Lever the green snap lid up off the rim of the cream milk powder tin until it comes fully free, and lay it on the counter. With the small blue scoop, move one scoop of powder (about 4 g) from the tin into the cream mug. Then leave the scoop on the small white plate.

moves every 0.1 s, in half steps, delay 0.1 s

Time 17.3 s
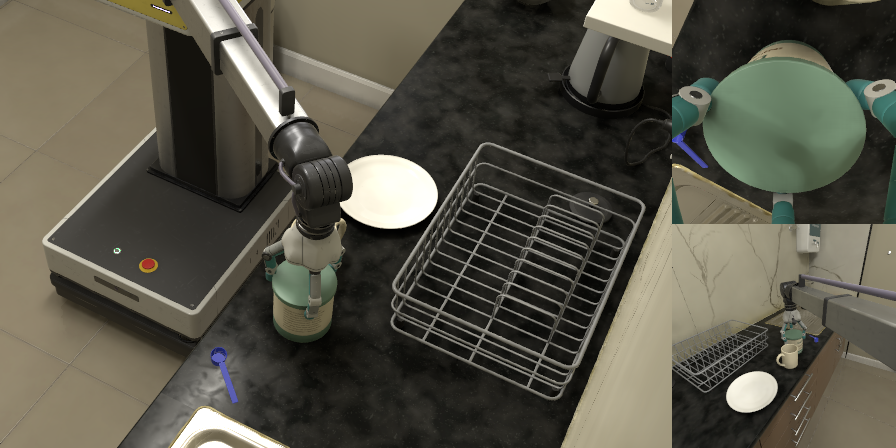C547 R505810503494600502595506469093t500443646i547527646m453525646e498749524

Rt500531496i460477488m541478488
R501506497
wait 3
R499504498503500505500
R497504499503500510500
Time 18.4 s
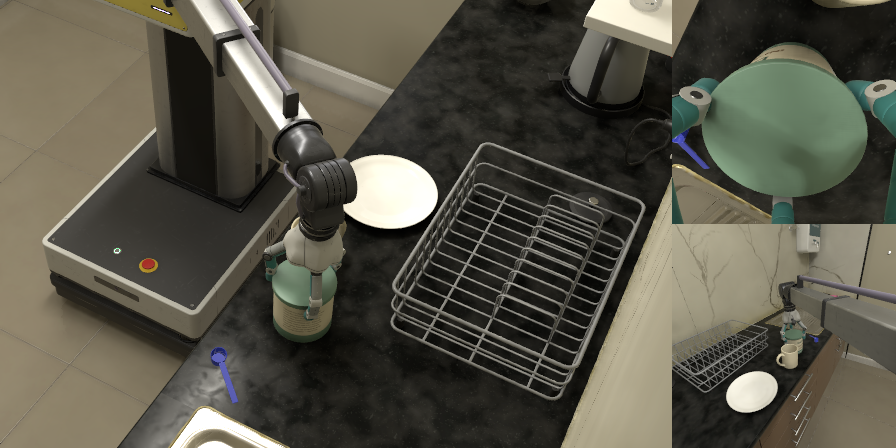C547 R505811504490599503595511469092t500444646i547526646m453525646e501750524

R494496501507500517500
R491496500506500515500
R491496500505500513500
hold
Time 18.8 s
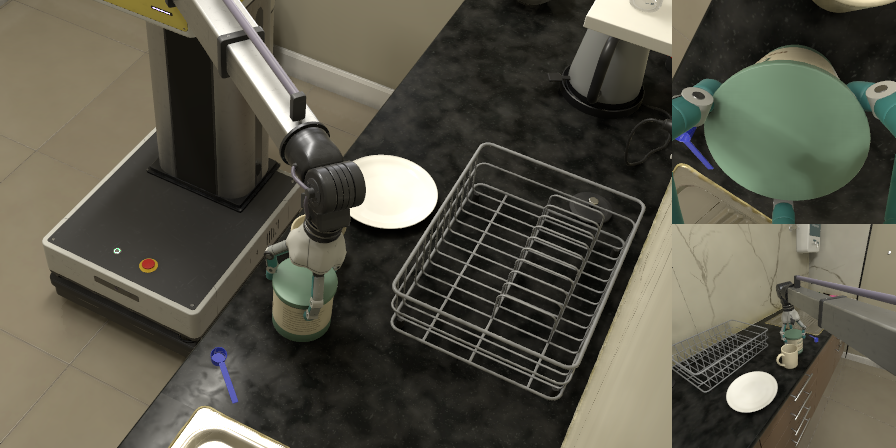C547 R505810504485599505594516470093t500445647i547528646m453527646e503750523

hold
hold
hold
Rt500519498i473483495m528483495
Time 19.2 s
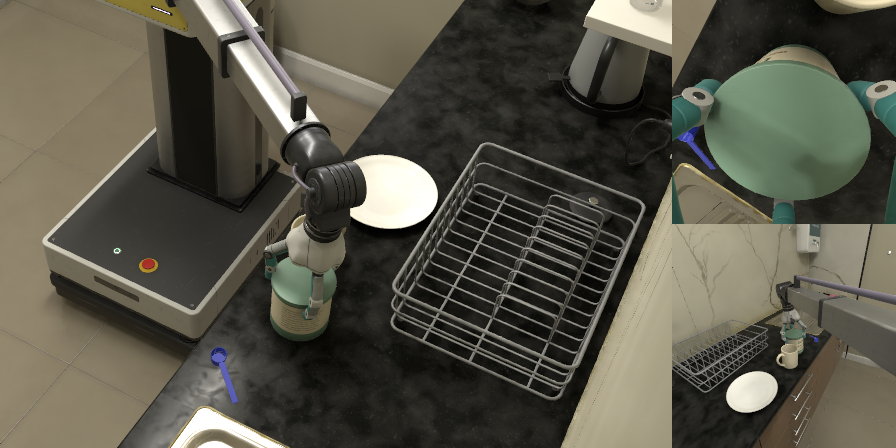C547 R505810504484599505594517470093t500445647i547528646m453527646e503750523

Rt500504500i493496500m507496500
Rt500499500i500500501m500500501
hold
Rt500501500i499500500m499500500
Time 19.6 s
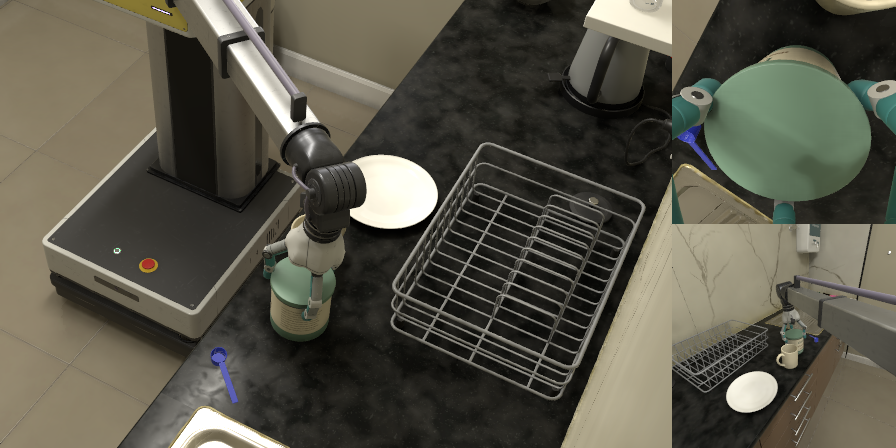C547 R504810504483598506594518470098t500442647i549529646m452528646e503750522

Rt500501500i499500500
R500498500t500497500i501501500m498501500
Rt500493500i505503500m494503500
Rt500489500i509504500m490505500
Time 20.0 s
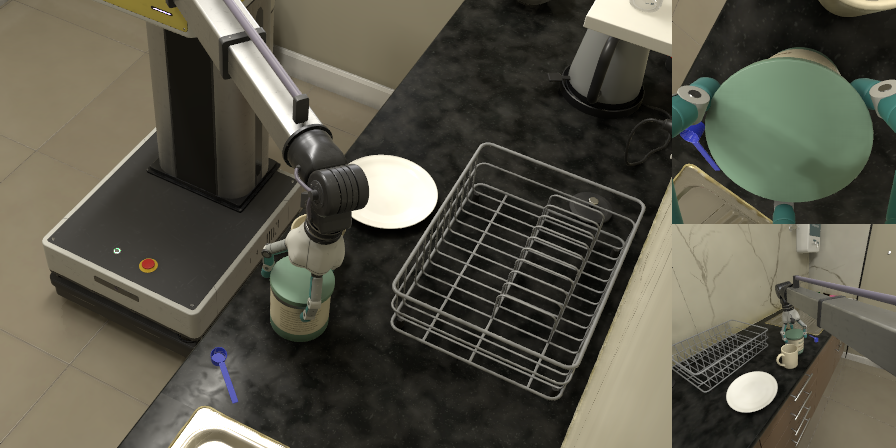C547 R504810504481598506593520470101t500441647i550530646m450529646e504750522

Rt500493500m492504500
Ri505502500m496503500
Rm499501500
hold
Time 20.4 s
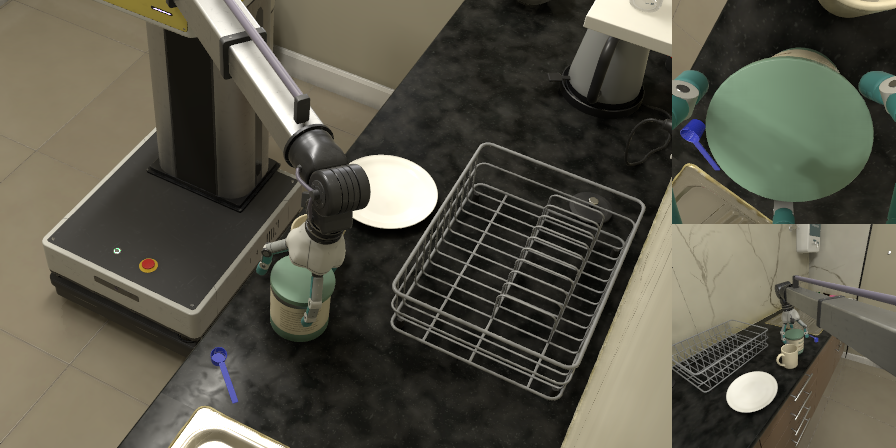C547 R504810504480598506593521470118t500433647i558534646m442534647e504750522

hold
R500500500499500498500
R498504501495500487500
R498508501492500477500
R496506502491502471500
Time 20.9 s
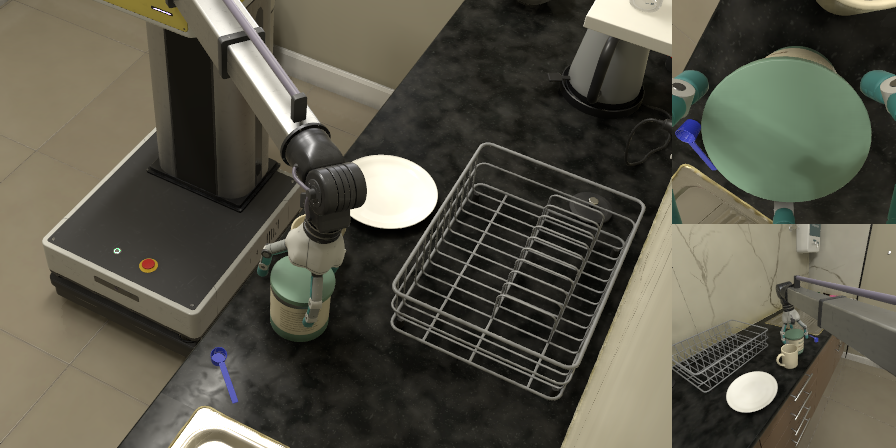C547 R504811504486599504594515470118t500433647i558534646m442534647e503750523

R499504503493500474500
R499502503494500485500
hold
R499500498499500498500
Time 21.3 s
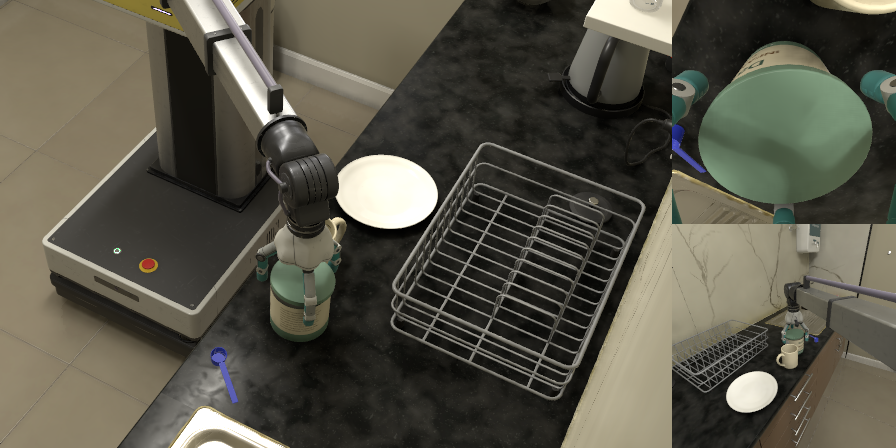C547 R504811504500600500595500469118t500433647i558534646m442534647e494750526

hold
hold
R501494502e503494501
R501480502e503480501
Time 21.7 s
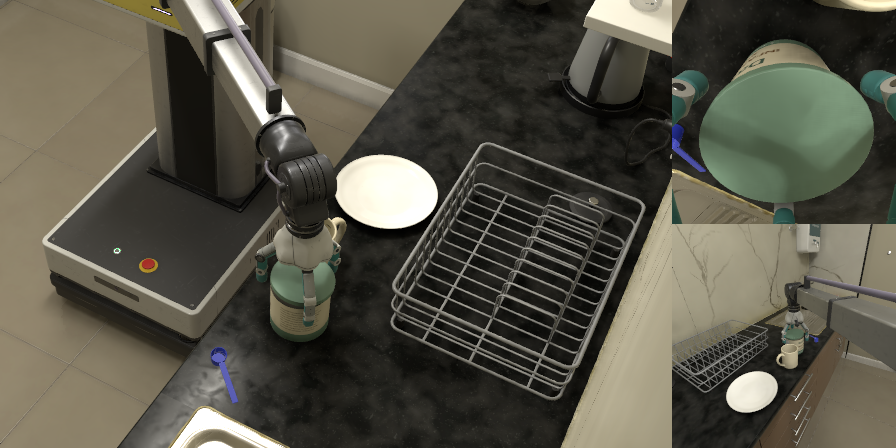C547 R504811504500600500595500469118t500433647i558534646m442534647e493750526

R500468500e502468499
R500466500e500466500
R500478500e500478500
hold
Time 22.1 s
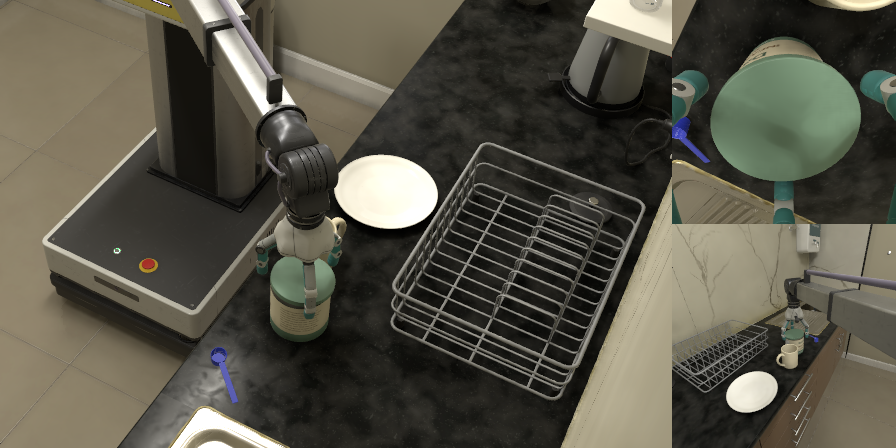C547 R504805504500600500595500469118t500433647i558534646m442534647e493744527

hold
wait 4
R500498500
R500496500
hold
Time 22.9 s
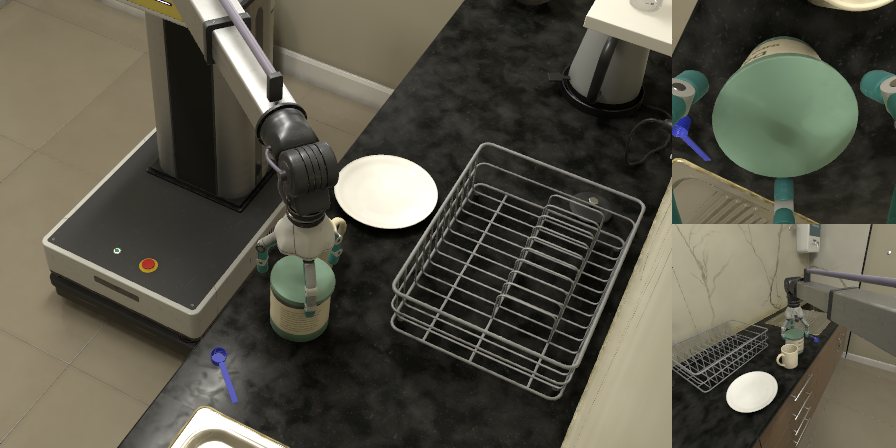C547 R504805504500600500595500469118t500433647i558534646m442534647e493744527

hold
hold
R503500501498500508500
R506498503494500515500
R506498503494500515500
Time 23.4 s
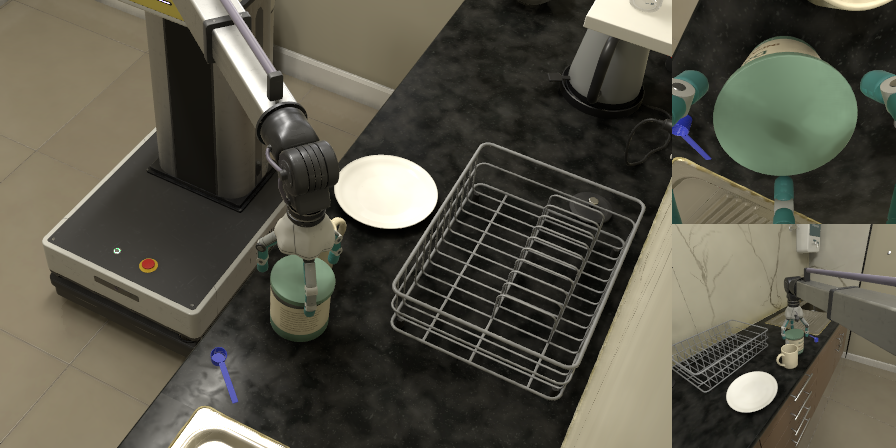C547 R504805504497600499595503469118t500433647i558534646m442534647e496743528

hold
hold
hold
hold
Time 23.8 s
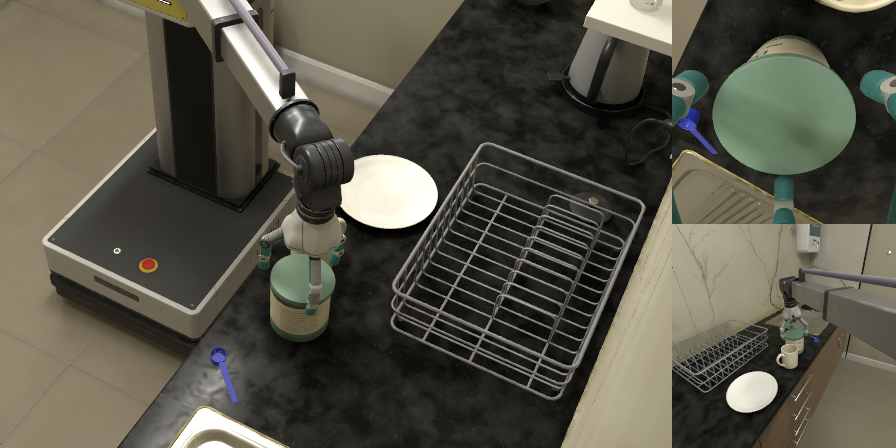C547 R505805504492600497595506469118t500433647i558534646m442534647e498743528

Rt500504500i496498500m503498500
Rt500508500i493496500m506497500
Rt500511500i491495500m509495500
Rt500509500i490494500m510494500
Rt500506500i490494500m510494500
Rt500496501i496498501m503498501
